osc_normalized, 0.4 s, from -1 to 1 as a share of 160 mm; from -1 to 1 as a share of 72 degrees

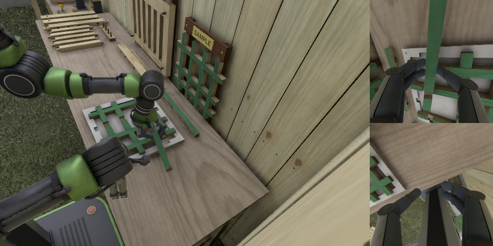R 285 -144 131, -1 0 -100, -37 -93 0, 41, tips 0 -30 145, 12 28 146, -12 29 147. L 478 11 74, 33 -10 -94, -92 18 -34, 16, tips 0 16 144, 12 -17 146, -12 -17 146. Base. Camera 228 -459 721, 43 53 -73, 84 -53 11

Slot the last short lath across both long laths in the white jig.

[0.000, 0.001, 0.004, 0.000, 0.000, 0.000, 0.36, 0.000, 0.000, 0.000, 0.000, 0.000, 0.000, 0.000, 0.000, 0.000, -0.089, 0.543, 0.017, 0.087, 0.039, -0.524, 0.98, 0.000, 0.000, 0.000, 0.000, 0.000, 0.000, 0.000, 0.000, 0.000, 0.000, 0.000, 0.000]
